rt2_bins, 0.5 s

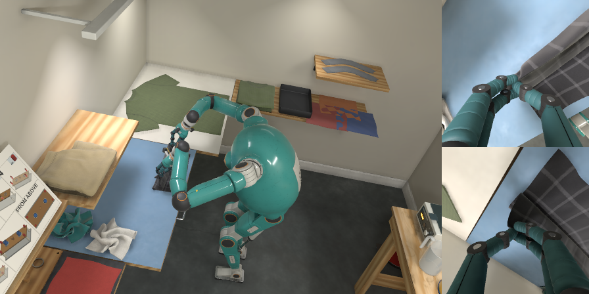R 507 -128 896, 44 0 -90, -64 70 -31, 0, tips 0 -6 143, 12 6 145, -12 6 146. L 507 140 897, 44 0 -90, -64 -70 -31, 0, tips 0 3 144, 12 -4 147, -12 4 143. Base. Camera 168 1560 2351, 3 -77 -64, -98 -14 13

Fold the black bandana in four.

0 173 129 137 128 116 128 255 128 128 128 128 128 128 128 128 128 173 127 138 127 116 128 255 128 128 128 128 128 128 128 128 128 128 128 128
